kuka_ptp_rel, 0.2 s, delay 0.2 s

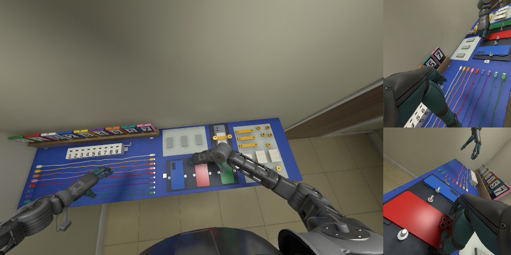R joints 1 36 -46 110 52 -56 -47, 293 -62 15, 0 0 -100, 6 100 0, 28, tips 16 17 107, 16 77 108, 6 43 74, -10 40 66. L joints 30 114 -87 130 -7 4 69, 252 414 155, 0 0 -100, -82 57 0, 96, tips 15 12 123, 21 -106 124, 4 -106 125, -13 -107 122. Torso joints 537. Base. Head -9 69. Camera 215 -8 817, 36 -5 -93, -15 -99 0

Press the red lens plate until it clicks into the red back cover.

R: PTP_REL {A1 0.04, A2 -0.04, A3 -0.02, A4 -0.12, A5 0.04, A6 0.05, A7 -0.08}
R: GRIP(8.7)
R: SET_thumb({thumb_x 0.0, thumb_y 3.5, thumb_z 0.0})
R: SET_index({index_x 0.4, index_y -6.2, index_z 0.1})
L: PTP_REL {A1 -0.03, A2 0.00, A3 0.06, A4 -0.02, A5 0.01, A6 0.01, A7 0.02}
